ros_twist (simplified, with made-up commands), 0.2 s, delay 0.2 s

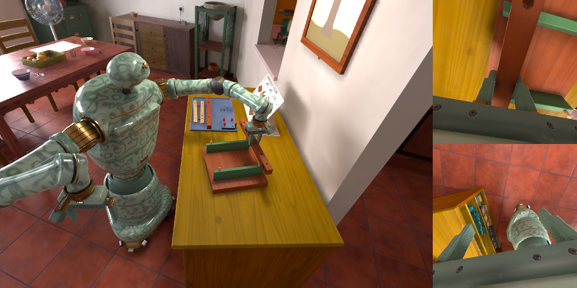R 388 -425 230, 0 0 -100, -86 -51 0, 110. L 667 265 158, -2 0 -100, -76 -65 1, 29. Base. Camera 855 -600 851, -32 70 -64, 88 46 6

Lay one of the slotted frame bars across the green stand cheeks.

right_twist: {linear: {x: 0.000, y: 0.000, z: 0.000}, angular: {x: 0.00, y: 0.00, z: 0.00}}
right_gripper: {position: 0.110}
left_twist: {linear: {x: -0.001, y: 0.003, z: -0.008}, angular: {x: 0.00, y: 0.00, z: 0.00}}
left_gripper: {position: 0.000}
cmd_vel: {linear: {x: 0.000, y: 0.000}, angular: {z: 0.00}}
